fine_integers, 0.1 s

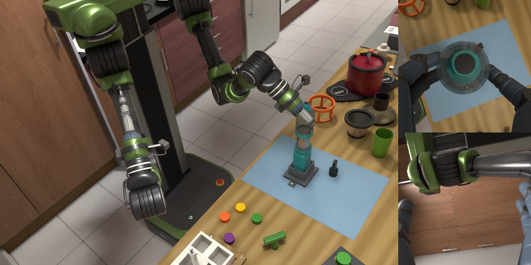R 337 -390 1186, -81 58 -2, -3 -8 -100, 126, tips 0 -75 146, 12 74 147, -12 74 147. L 663 5 1036, 26 49 -84, 88 -48 -1, 48, tips 0 32 145, 12 -34 147, -12 -34 147. Base. Camera 976 -772 1745, -53 53 -66, 79 60 -15
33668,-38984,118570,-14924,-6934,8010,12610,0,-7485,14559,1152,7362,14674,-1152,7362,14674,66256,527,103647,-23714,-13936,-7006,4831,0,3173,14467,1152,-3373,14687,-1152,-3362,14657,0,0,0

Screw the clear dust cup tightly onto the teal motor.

33650,-38987,118575,-14929,-6930,8014,12610,0,-7483,14560,1151,7360,14675,-1152,7360,14675,66178,534,100167,-23740,-13953,-7045,3357,0,-235,13113,1151,-366,13791,-1151,-367,13761,1,2,2
